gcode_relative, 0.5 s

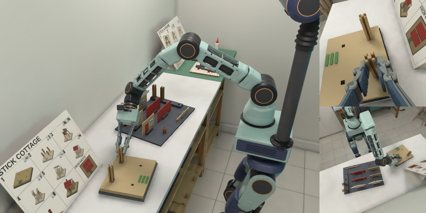R 565 290 97, -11 76 -64, 99 14 0, 17. Base. Camera -7 1289 1023, 31 -79 -53, -93 -36 0

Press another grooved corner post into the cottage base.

G91 G1 X0.9 Y0.0 Z0.2 A0.0 B0.0 C0.0 S31.1
